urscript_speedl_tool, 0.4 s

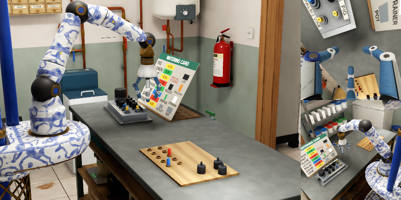R -20 478 1904, -1 100 1, 88 1 -47, 68, tips 0 -42 146, 37 21 147, -36 21 147. Base. Camera 620, 0 25 97, 100 2 0

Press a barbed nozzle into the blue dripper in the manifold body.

speedl(in_tool([-0.172, 0.221, 0.023, -0.01, 0.01, -0.93]), a=5)
rq_move(132)
set_thumb([0.000, 0.000, 0.000])
set_index([0.000, 0.000, 0.000])
set_middle([0.000, 0.000, 0.000])
set_base([0.000, 0.000, 0.000])
